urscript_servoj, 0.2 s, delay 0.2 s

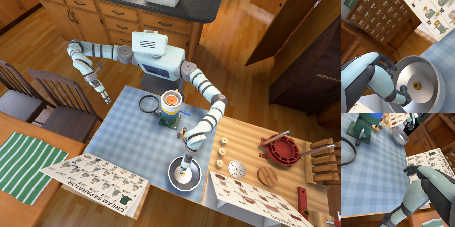R joints 100 94 -47 119 136 -81 25, 498 -202 201, 0 0 -100, 58 81 0, 81, tips 13 -30 90, 18 108 91, 3 109 93. L joints 103 76 -61 73 103 -83 49, 720 365 155, 0 -1 -100, -100 -4 0, 25, tips 13 -13 90, 13 -65 92, 5 -36 62. Torso joints 75. Base. Camera 877 320 970, -45 -12 -88, -32 95 3
servoj([1.7466, 1.6356, -0.8240, 2.0837, 2.3823, -1.4175, 0.4343]) # right
rq_move(0) # right
set_thumb([0.013, -0.030, 0.090]) # right
set_index([0.018, 0.108, 0.091]) # right
set_middle([0.003, 0.109, 0.093]) # right
servoj([1.7943, 1.3324, -1.0641, 1.2778, 1.8044, -1.4437, 0.8603]) # left
rq_move(177) # left
set_thumb([0.013, -0.013, 0.090]) # left
set_index([0.013, -0.065, 0.092]) # left
set_middle([0.005, -0.036, 0.062]) # left
set_torso([0.075])
set_base([0.000, 0.000, 0.0000])

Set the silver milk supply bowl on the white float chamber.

servoj([1.7422, 1.6368, -0.8249, 2.0857, 2.3803, -1.4129, 0.4315]) # right
rq_move(1) # right
set_index([0.018, 0.108, 0.092]) # right
servoj([1.7673, 1.2485, -1.1210, 1.1012, 1.7138, -1.3466, 0.8537]) # left
set_index([0.013, -0.065, 0.091]) # left
set_torso([0.076])
set_base([0.000, 0.000, 0.0001])
